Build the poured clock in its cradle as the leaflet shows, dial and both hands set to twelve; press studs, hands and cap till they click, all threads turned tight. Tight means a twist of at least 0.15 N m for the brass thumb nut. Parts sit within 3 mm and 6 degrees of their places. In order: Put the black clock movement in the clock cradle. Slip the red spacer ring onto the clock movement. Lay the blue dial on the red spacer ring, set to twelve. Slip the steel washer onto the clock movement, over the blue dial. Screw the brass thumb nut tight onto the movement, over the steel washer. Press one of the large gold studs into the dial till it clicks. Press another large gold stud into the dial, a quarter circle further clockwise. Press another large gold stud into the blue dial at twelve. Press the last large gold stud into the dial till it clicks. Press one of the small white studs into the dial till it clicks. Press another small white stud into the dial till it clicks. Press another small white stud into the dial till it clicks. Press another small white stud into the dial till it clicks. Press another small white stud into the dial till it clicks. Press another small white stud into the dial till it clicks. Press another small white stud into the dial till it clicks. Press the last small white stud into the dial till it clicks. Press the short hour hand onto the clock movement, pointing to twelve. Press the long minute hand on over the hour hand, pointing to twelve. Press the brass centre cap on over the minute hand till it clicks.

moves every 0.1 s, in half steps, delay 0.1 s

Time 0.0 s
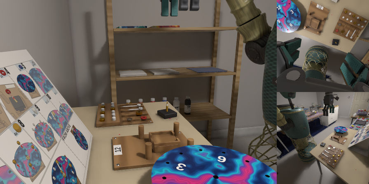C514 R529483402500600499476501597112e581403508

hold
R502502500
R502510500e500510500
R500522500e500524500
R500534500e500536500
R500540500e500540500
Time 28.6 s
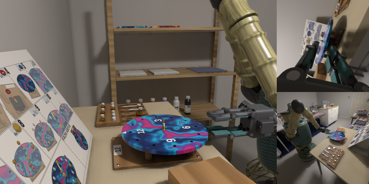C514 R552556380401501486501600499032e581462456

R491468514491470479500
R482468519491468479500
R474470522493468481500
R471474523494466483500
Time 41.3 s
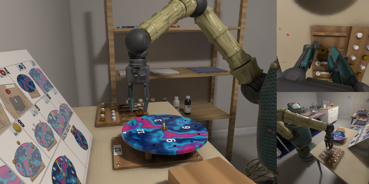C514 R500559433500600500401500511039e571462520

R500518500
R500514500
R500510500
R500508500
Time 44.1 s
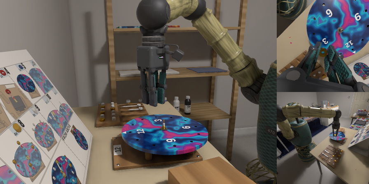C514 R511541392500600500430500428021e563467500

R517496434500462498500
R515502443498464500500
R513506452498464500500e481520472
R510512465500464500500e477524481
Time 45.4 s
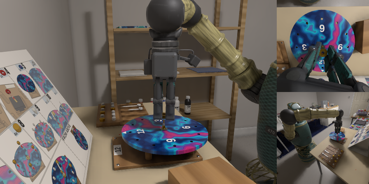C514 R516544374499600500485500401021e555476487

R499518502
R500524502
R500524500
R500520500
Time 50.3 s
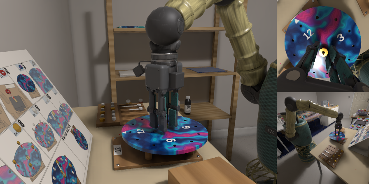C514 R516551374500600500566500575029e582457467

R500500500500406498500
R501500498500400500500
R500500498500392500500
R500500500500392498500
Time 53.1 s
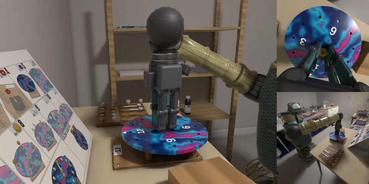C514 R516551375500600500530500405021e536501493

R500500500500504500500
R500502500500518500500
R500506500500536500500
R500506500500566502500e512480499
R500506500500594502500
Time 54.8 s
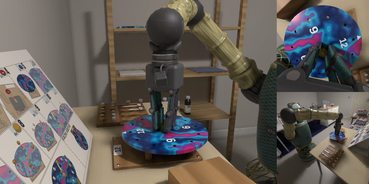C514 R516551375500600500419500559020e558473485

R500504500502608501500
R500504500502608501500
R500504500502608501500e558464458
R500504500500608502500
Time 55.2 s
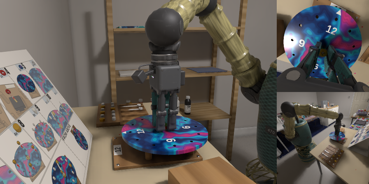C514 R516551375500600500487500599020e569464478

R499504502500608502500e559470453
R500504502502608501500
R499504502502608501500e563478444
R499504502502610501500
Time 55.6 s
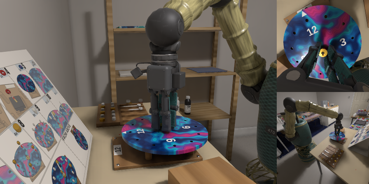C514 R516551375500600499563500578020e582457468

R500504502502610501500e565486435
R500504500502608501500
R500504500502600501500e556496440
R500504500502594501500e533500464
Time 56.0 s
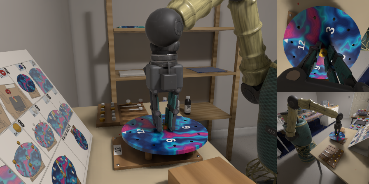C514 R516551375501600499600500507020e595454455

R499504502502566501500e515502484
R499504502500530502500
hold
hold
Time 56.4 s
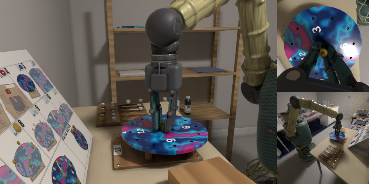C514 R516551375500600499592500460020e600454451

R500504500502498500510
R500504500502498500509
hold
hold
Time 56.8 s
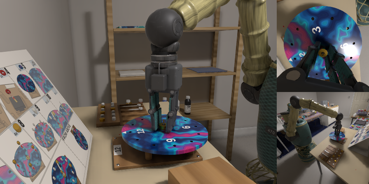C514 R516552375500600500591500460030e600454450

R500498500500496500500
R501496498500482500500
R501494498500462500500
R501496498500430500500e459502543
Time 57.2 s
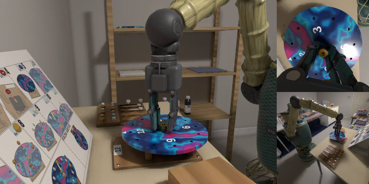C514 R516552374500600500594500465030e599454451

R500498498500402498500
R498500500500390498500
R500500498500390498500e434516561
R502500500500390498500
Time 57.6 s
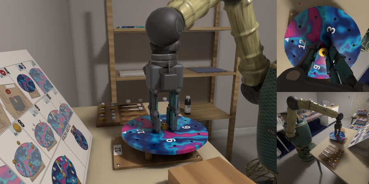C514 R516551374500600500596500529030e589455461

R500500500500390498500e435524556
R502500500498390499500
R500500500500390498500e440534549
R500500500500390498500
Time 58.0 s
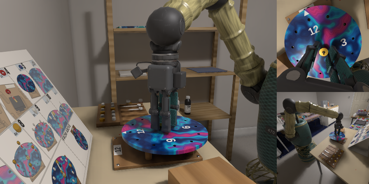C514 R516551374500600500543500590030e575460473

R500500498500392498500e441540538
R501500498500392500500
R500500500500390500500e446542533
R501500498500390498500
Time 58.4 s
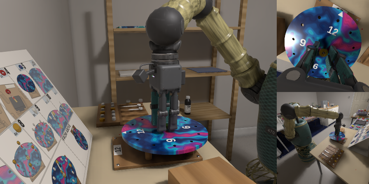C514 R516551374500600500463500593030e563468482

R500500500500390498500e451546526
R500500500500390498500
R500500500500390500500e457548518
R500500500500390500500
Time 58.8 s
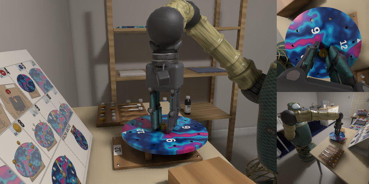C514 R516551374500600500407500536030e552478488

R502500500500392498500e462546513
R502498500500392498500
R500502498500390500500e467546508
R501502498500390500500
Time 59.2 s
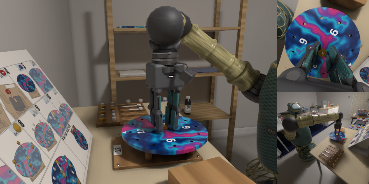C514 R516551374500600500410500456030e544488491

R500500500502390500500e470544505
R500498500500390500500
R500502498500390500500e474544504
R502502500500392500500
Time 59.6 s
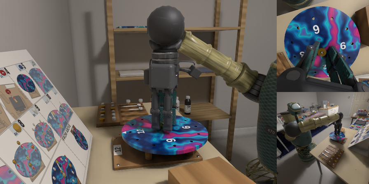C514 R516551374500600500472500404030e538497492

R500500500501402498500e481536498
R502498500502438500500
R500502498500478500500
hold
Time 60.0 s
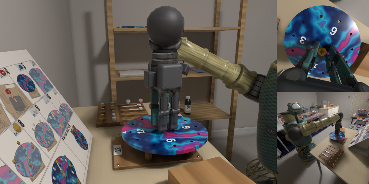C514 R516551374500600500537500407030e534504492

hold
R500500502
R501502504500500500487
R499502504
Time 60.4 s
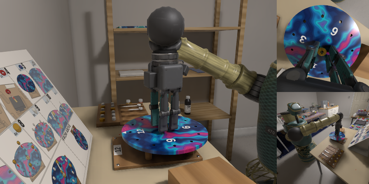C514 R516551374500600500539500408029e534504492

hold
hold
R500502500500502500500
R500504500500516500495
R500506500500536500500e504492499
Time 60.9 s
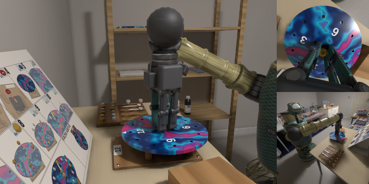C514 R516551375500600500538500408020e534504493

R500506500500566500500
R500506500500590500500e516472498
R500506500500602502500e518468496
R500506500502604501500
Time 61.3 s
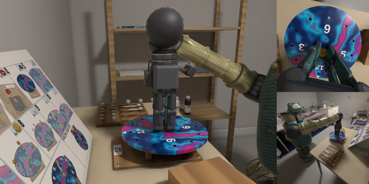C514 R516551375500600500494500400020e536500493

R500506500502604500500e523462493
R500506500500604500500
R500506500500604502500e527462492
R500506500500606502500
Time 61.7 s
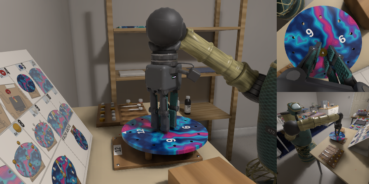C514 R516551375500600500426500433020e541492492

R500506500500606500500e530460489
R500506500500604500500
R500506500502604501500e535460482
R500506500502604501500
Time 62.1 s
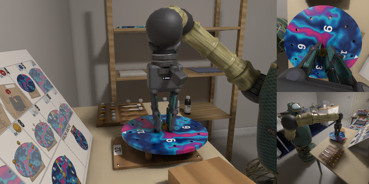C514 R516552375500600499400500504020e548483490

R500506500500604500500e538458479
R500506500500604502500
R500506500502606501500e545458471
R500506500502606501500
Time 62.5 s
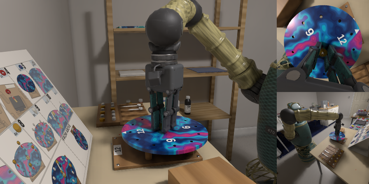C514 R516552375500600499431501572020e557473486

R500506500502604501500e548462468
R500506500502604501500
R500506500500604502500
R500506500500604502500e556466458
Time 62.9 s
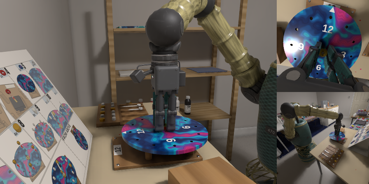C514 R516552375500600500502500600020e567465479

R500506502502604501500
R499506502502604500500e557474452
R499506502502604501500
R499506502502604501500e559480445
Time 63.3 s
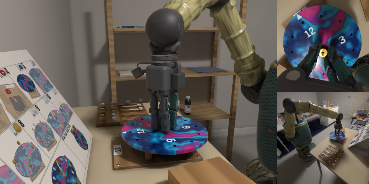C514 R516552375501600499572500570020e579458470

R500506502502604501500
R499506502502604501500e562488440
R499506502503606503500
R499506502503598503500e558496439
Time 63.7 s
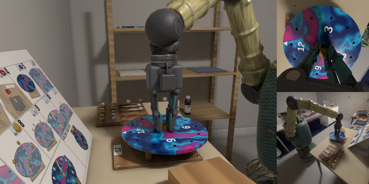C514 R516552375501600499600499500020e592455459

R499506502502560501500
R499504502502522501500
hold
hold
